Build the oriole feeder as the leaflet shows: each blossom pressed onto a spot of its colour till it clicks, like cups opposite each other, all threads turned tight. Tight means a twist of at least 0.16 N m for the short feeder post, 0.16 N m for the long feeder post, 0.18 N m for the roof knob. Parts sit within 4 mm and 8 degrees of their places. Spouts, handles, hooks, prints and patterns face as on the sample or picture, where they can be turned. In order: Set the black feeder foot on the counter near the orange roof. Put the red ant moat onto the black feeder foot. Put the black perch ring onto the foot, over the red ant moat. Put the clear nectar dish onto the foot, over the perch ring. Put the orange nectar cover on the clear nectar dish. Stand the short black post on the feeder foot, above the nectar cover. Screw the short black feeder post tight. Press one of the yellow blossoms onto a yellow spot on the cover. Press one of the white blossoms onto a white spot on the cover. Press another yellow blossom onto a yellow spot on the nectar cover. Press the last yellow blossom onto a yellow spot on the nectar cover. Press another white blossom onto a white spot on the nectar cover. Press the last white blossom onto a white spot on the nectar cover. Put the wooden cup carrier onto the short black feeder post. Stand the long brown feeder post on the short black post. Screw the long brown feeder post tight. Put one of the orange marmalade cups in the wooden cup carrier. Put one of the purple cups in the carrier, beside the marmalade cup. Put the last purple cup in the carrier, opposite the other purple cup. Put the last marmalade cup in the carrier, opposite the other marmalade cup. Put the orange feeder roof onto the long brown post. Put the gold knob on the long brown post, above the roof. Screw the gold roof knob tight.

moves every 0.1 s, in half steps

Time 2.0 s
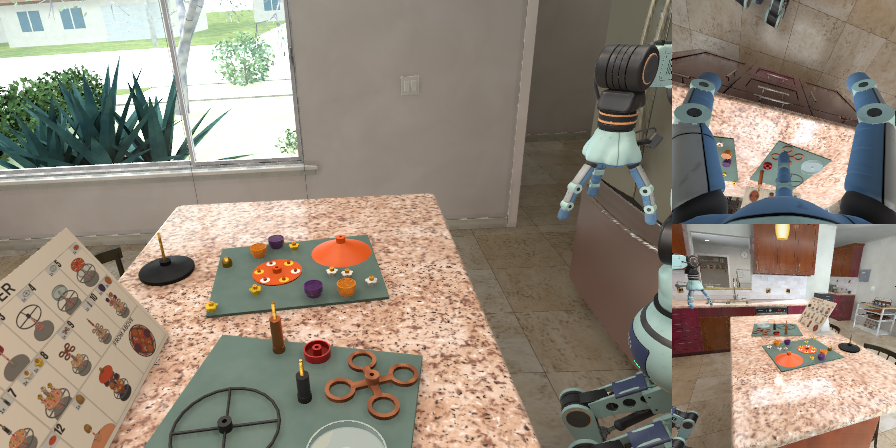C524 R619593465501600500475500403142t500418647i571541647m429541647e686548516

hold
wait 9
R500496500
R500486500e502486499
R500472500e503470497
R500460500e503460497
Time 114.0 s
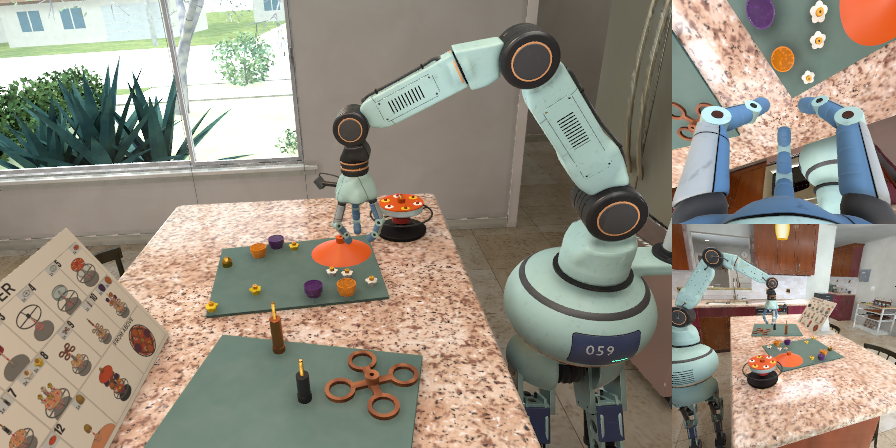C524 R504619501502600502583497556038t500473647i524514647m477514647e584526490

R461506401498478501500
R461508401498478501500
R462508403498478501500
R461506401498478501500
R461506401498478501500
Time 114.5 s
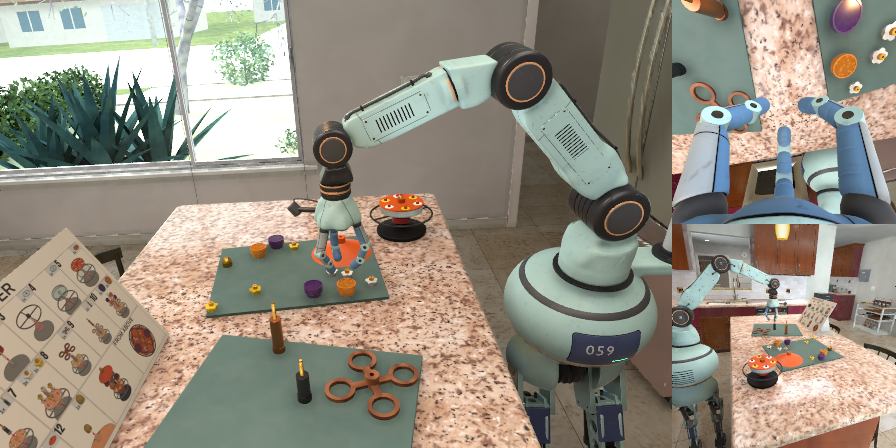C524 R494620474502600502569498572038t500473647i524514647m477514647e577533480

R461506401496480501500
R461506401496480501500
R462508403498478501500
R462508403498478501500
R461508401498478501500
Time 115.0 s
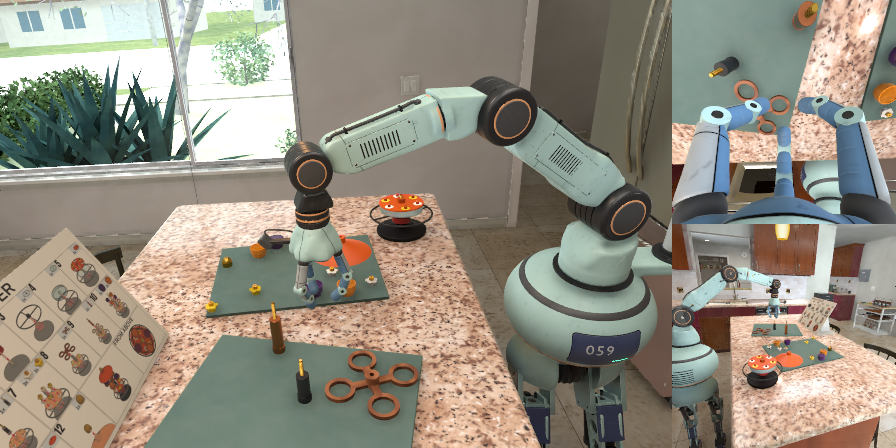C524 R483622446501600501553499585038t500473647i524514647m477514647e567546469

R462508403499480502500
R461512407499480502500
R466516418498482501500
R472524431498486501500
R482528457498490501500
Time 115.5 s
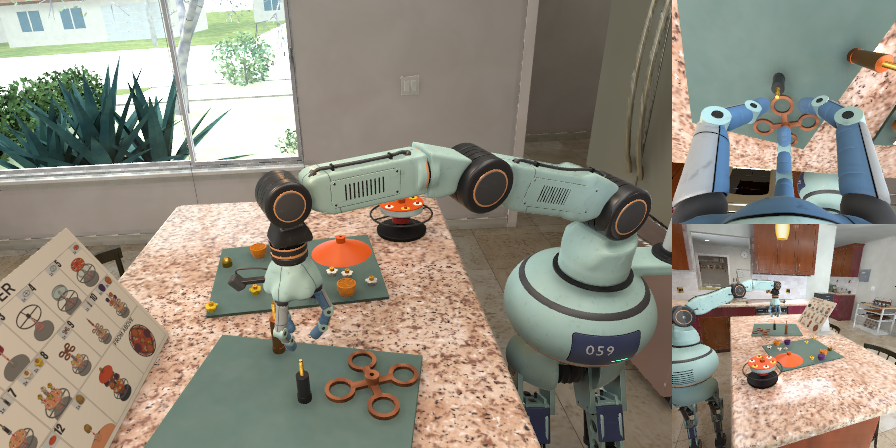C524 R475627424501600500539499592038t500473647i524514647m477514647e555572457

R491530482
R498518494
R499506498
hold
hold
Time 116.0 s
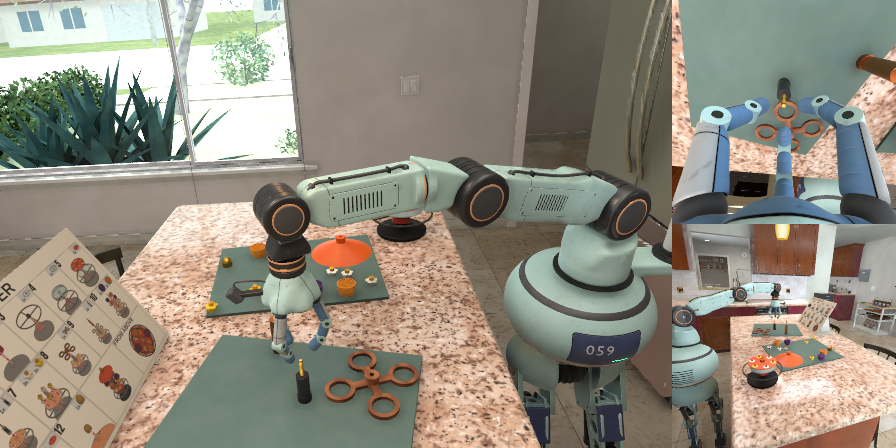C524 R474630423501600500538500593038t500473647i524514647m477514647e553578456

hold
hold
hold
R502512499501500502500
R506528498499500504500
R506542498
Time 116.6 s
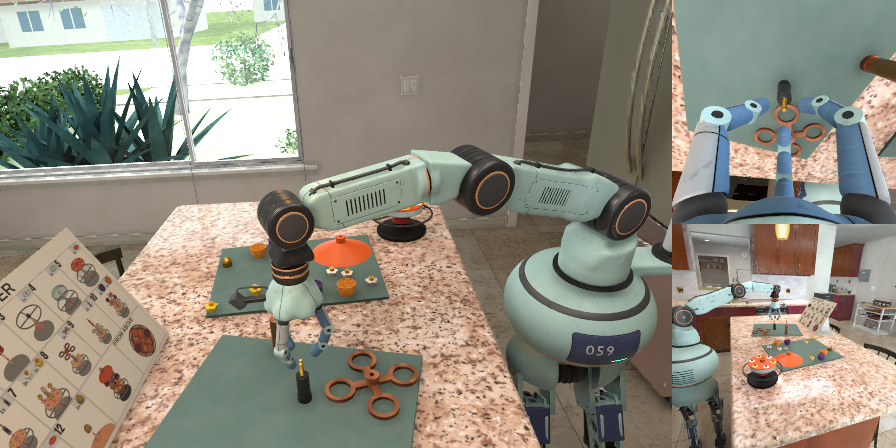C524 R475634423499600500538501593038t500473647i524514647m477514647e555572456

R504552501
R500556500
R498550501
R500538500
R500526500
